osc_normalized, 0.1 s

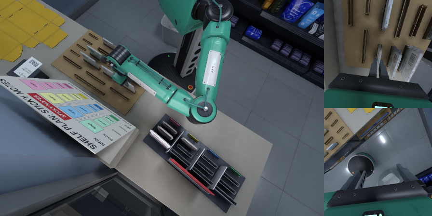R 378 -441 339, 0 1 -100, 0 -100 -1, 110. L 508 212 81, -1 0 -100, -90 -43 1, 7. Base. Camera 591 595 795, -23 -24 -94, -86 51 8

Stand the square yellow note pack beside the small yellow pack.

[0.000, 0.000, 0.000, 0.000, 0.000, 0.000, -1.00, 0.002, -0.001, 0.046, 0.000, 0.000, 0.000, 1.00, 0.000, 0.000, 0.000]
